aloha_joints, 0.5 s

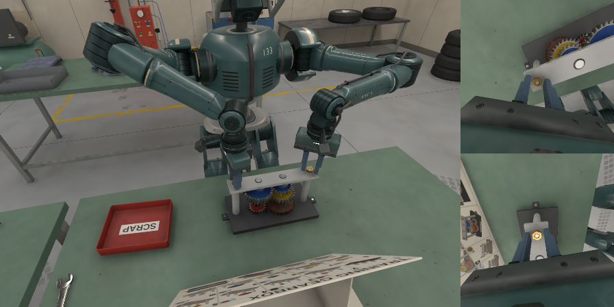R joints 122 27 -129 113 -70 61 153, 404 -117 962, 0 0 -100, -99 -12 0, 26. L joints 93 37 -95 112 92 -86 -142, 407 112 961, 0 -2 -100, -60 -80 1, 26. Torso joints 400. Base. Camera 873 -216 1443, -77 14 -62, 21 98 -3
[1.628, 0.644, -1.655, 1.951, 1.602, -1.493, -2.478, 0.24, 2.125, 0.479, -2.245, 1.965, -1.216, 1.059, 2.675, 0.24, 0.400, 0.000, 0.000, 0.000]

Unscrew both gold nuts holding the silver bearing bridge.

[1.628, 0.645, -1.654, 1.952, 1.602, -1.494, -2.463, 0.08, 2.122, 0.478, -2.242, 1.962, -1.217, 1.062, 2.659, 0.08, 0.400, 0.000, 0.000, 0.000]
